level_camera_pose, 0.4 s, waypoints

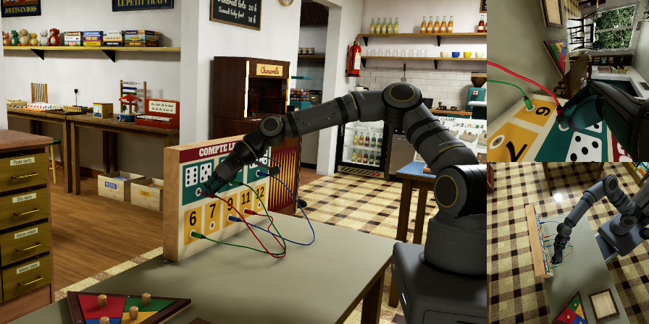R -70 287 1050, -53 78 32, -52 0 -85, 2, tips 14 28 104, 13 47 106, 5 38 53. Base. Camera 457, 1 19 98, 100 -4 0
R482572512447578532448500415002t500500500i500500500m500500500 B500500500

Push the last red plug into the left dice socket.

R480572514446578532448500415000t500513496i502487495
